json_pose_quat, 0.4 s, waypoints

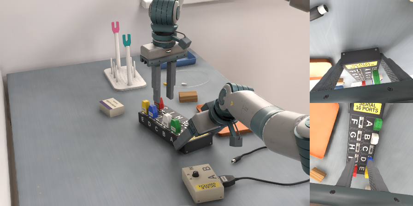R 610 -218 906, 3 -9 -100, 94 33 0, 34. L 559 -85 823, 23 -66 -72, 94 33 0, 96. Camera 902 1136 1505, -18 -90 -41, -98 21 -5
{"right": {"position": [0.610, -0.218, 0.906], "rotation": [0.040, 0.579, 0.814, -0.028], "gripper": 0.034}, "left": {"position": [0.559, -0.085, 0.823], "rotation": [0.308, 0.535, 0.756, -0.219], "gripper": 0.096}}

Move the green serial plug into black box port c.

{"right": {"position": [0.610, -0.126, 0.896], "rotation": [0.004, 0.580, 0.815, -0.005]}, "left": {"position": [0.559, -0.085, 0.816], "rotation": [0.300, 0.533, 0.760, -0.219], "gripper": 0.086}}
